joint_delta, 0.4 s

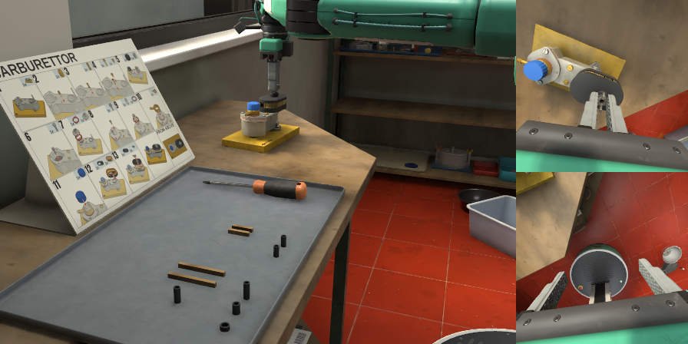R joints 104 37 -85 114 -75 97 -101, 488 -119 259, 0 0 -100, 0 -100 0, 110. L joints 90 8 -91 55 90 -89 67, 743 30 131, 1 0 -100, 33 -94 1, 14. Torso joints 561. Base. Camera -62 1171 404, 56 -75 -34, -80 -60 1

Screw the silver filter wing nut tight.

R493499510500497507503500 L501501498501503496026487 T499 B500500500
